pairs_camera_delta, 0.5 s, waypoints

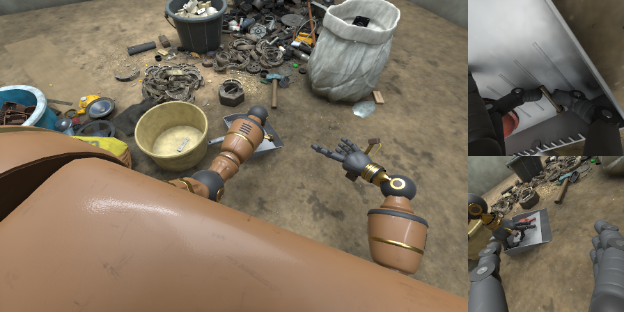R 345 -34 706, -44 -53 73, 87 -6 48, 126, tips 0 -75 145, 23 74 147, 0 74 147, -23 74 147. L 68 -44 920, -8 44 89, -35 82 -44, 12, tips 0 17 129, 23 -100 131, 0 -12 130, -23 -103 129. Camera 769, 0 -52 -86

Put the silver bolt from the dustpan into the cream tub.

R: position x=+2 y=+0 z=+0 rotation rx=+0.0 ry=+0.1 rz=+0.1 | L: position x=+1 y=+0 z=+1 rotation rx=+0.0 ry=+0.0 rz=+0.1 grip=-10 thumb thumb_x=+0 thumb_y=-4 thumb_z=-2 index index_x=+0 index_y=+1 index_z=+1 middle middle_x=+0 middle_y=+7 middle_z=-3 ring ring_x=+0 ring_y=+4 ring_z=+4
